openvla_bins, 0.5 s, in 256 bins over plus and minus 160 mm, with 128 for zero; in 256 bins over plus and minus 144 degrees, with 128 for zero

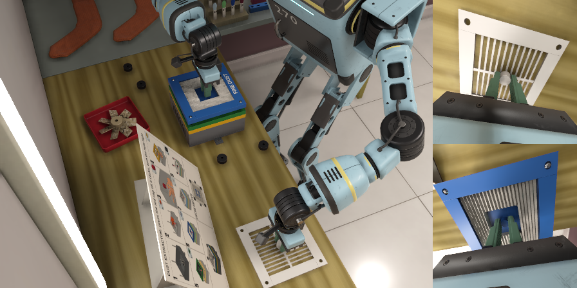R -32 -166 1489, 0 59 81, -38 -75 54, 15. L 177 270 1313, -1 58 81, -39 -75 54, 22. Base. Camera 1240, 0 -59 -81

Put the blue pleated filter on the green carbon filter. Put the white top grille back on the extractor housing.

128 134 136 128 128 128 68 128 128 128 128 128 128 0 128 128 128
